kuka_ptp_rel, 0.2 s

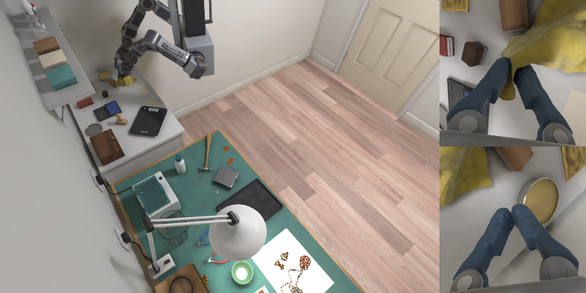R joints 140 1 4 106 -8 2 -98, 507 -161 148, 58 20 -79, 78 14 60, 0. L joints 130 -17 42 87 33 -1 -67, 489 -48 149, 62 -15 -77, -78 -13 -61, 2. Torso joints 486. Base. Camera 214 1382 1182, -15 -57 -81, -97 26 -1

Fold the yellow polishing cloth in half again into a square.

R: PTP_REL {A1 -0.60, A2 -0.95, A3 0.34, A4 -3.65, A5 0.92, A6 -9.85, A7 1.96}
R: GRIP(14.0)
L: PTP_REL {A1 -0.83, A2 2.20, A3 0.72, A4 -2.69, A5 -1.52, A6 -8.16, A7 -1.83}
L: GRIP(5.6)
